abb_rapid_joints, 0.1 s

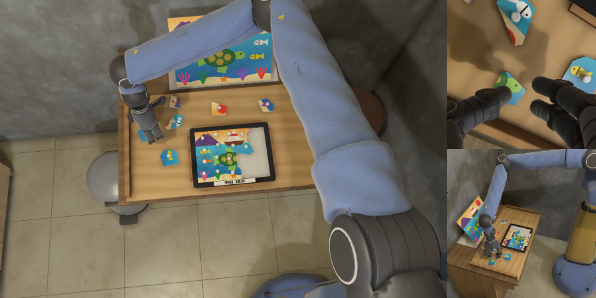R joints 9 83 -35 90 -64 -7 -21, 500 -785 78, 0 2 -100, -38 93 1, 22, tips 0 -23 177, 15 22 179, -15 22 178. Torso joints 913. Base. Camera 322 -210 1348, -5 -35 -94, -99 14 0
MoveAbsJ [9.3,82.7,-35.5,90.1,-63.6,-6.7,-20.8], vmax, fine, tool0;
g_MoveTo 22.5;
Set_thumb [0.0,-23.3,176.9];
Set_index [15.2,21.6,178.6];
Set_middle [-15.2,21.8,178.3];
Set_torso [913.2];
Set_base [0.0,0.0,0.0];

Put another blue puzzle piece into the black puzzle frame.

MoveAbsJ [15.5,78.8,-37.5,85.4,-67.2,-9.3,-23.5], vmax, fine, tool0;
g_MoveTo 22.7;
Set_thumb [0.0,-23.2,176.9];
Set_index [15.2,21.5,178.6];
Set_middle [-15.2,21.3,178.3];
Set_torso [914.3];
Set_base [0.0,0.1,0.0];
